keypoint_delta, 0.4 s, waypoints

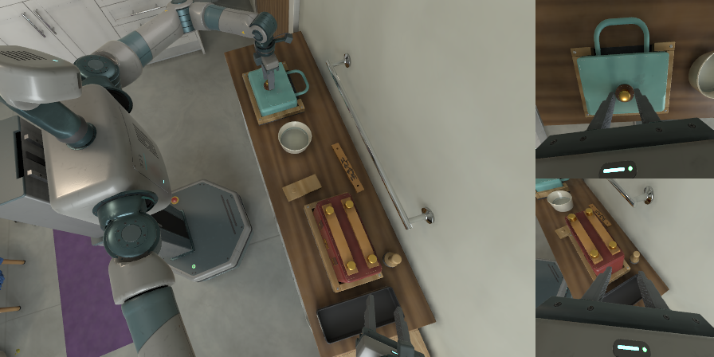R 250 786 -72, 25 77 59, 92 0 -39, 60. L -52 922 758, 1 100 0, 37 0 -93, 46. Base. Camera 1015, -6 94 34, 100 6 0

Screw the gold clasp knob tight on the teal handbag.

R500500500 L501500501493499545501499453 B500500500
